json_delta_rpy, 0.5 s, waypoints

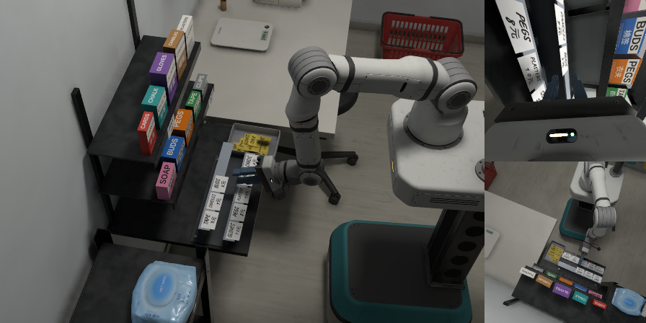R 600 94 73, 94 -10 -34, 33 -3 94, 26. Camera 487 1201 1446, 6 -65 -76, -100 -9 0

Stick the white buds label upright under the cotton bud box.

{"arm": {"position": {"x": 6.2, "y": -1.4, "z": -6.0}, "rotation": {"roll": -1.3, "pitch": 0.2, "yaw": 0.0}}}
